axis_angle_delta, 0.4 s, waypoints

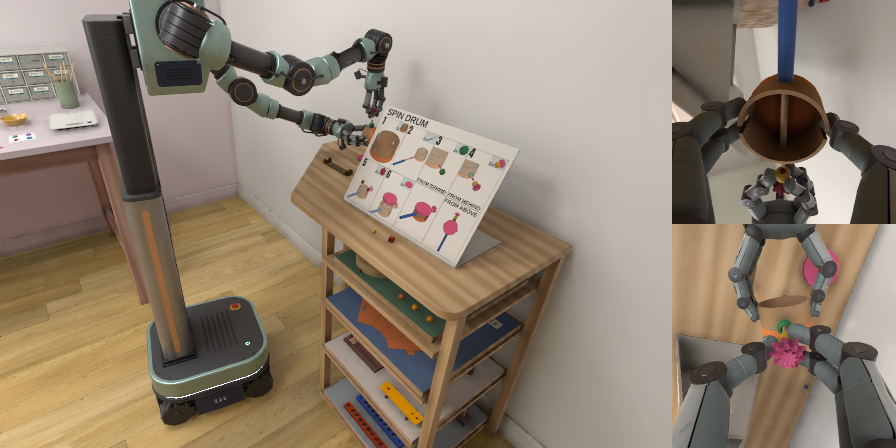R 676 -70 1141, 6 11 -99, 86 50 11, 7, tips 0 -12 145, 12 11 146, -12 12 146. L 677 -49 1048, 50 -87 1, 86 49 13, 65, tips 0 42 146, 12 -40 146, -12 -41 146. Base. Camera -35 -1326 1544, 36 78 -52, 91 -41 3

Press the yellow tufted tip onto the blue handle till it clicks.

right position: 0.0 -0.1 -1.1; rotation: 0.85 -0.53 -0.01 0.5; gripper: 0.0; thumb: 0.0 0.7 -0.3; index: 0.0 -0.6 -0.2; middle: 0.0 -0.7 -0.3
left position: 0.0 0.0 -0.1; rotation: 0.05 1.00 0.04 0.1; gripper: 5.0; thumb: 0.0 -2.0 -0.3; index: 0.0 1.5 -0.2; middle: 0.0 1.6 -0.3
base: 0.0 0.0 0.0
